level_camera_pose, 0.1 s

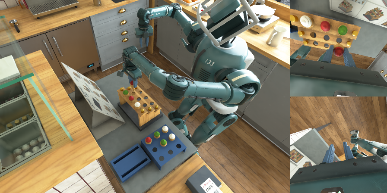R -17 748 1075, -1 100 -1, 95 1 31, 29. L -78 763 729, 0 100 0, -61 0 79, 32. Base. Camera 966, -1 77 64, 100 1 0
R496687519499600499595501531029 L481691432500600500439500579032 B500500500

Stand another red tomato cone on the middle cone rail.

L480692432499600500439500579031
